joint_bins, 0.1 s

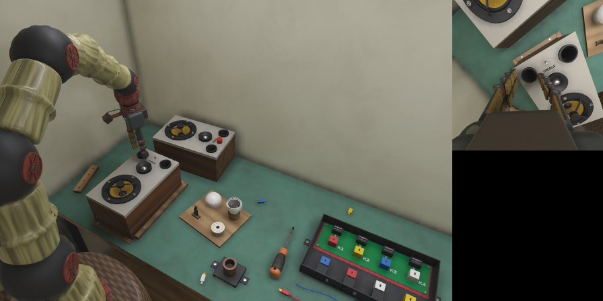R joints -33 9 51 72 -1 46 56, 541 330 164, 4 2 -100, -38 -92 -3, 52. Torso joints 272. Base. Camera -30 -477 954, 61 45 -65, 59 -81 0

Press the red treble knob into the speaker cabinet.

125 121 130 132 128 120 122 85 128 128 128 128
